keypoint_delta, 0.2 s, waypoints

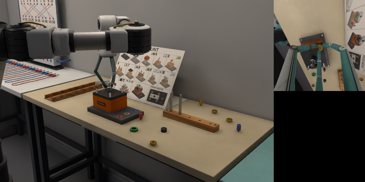R -138 420 1389, 0 100 -1, 100 0 6, 18, tips 0 -15 199, 14 8 199, -13 7 199. Base. Camera 532, 0 31 95, 100 1 0

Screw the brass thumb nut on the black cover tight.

R500499500519501517482501486t500519493i475485489m524487490 B500500500
